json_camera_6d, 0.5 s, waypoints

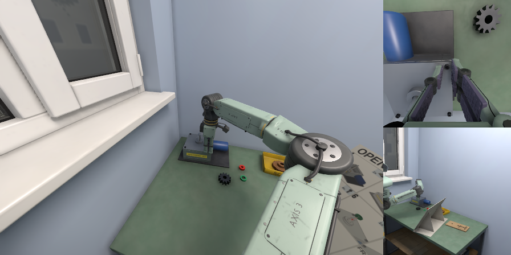R 87 106 674, 0 86 51, -26 49 -83, 16. Base. Camera 537, 0 -86 -51
{"arm": {"position": [0.087, 0.106, 0.674], "rotation": [0.967, 0.128, -0.222, -0.256, 0.495, -0.830], "gripper": 0.016}, "base": [0.000, 0.000, 0.000]}

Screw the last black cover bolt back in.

{"arm": {"position": [0.090, 0.081, 0.671], "rotation": [0.997, -0.046, 0.070, 0.084, 0.510, -0.856], "gripper": 0.026}, "base": [0.000, 0.000, 0.000]}
